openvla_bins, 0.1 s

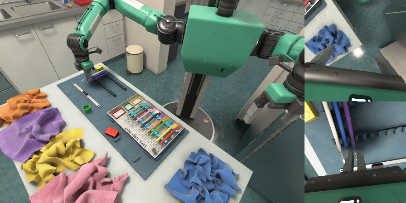R -357 -131 853, -5 69 73, 73 52 -45, 9. L 344 52 450, -4 68 73, 100 1 5, 110. Base. Camera 598, 5 -68 -73

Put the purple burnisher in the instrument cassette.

128 131 132 128 128 128 22 128 128 128 128 128 128 255 128 128 128
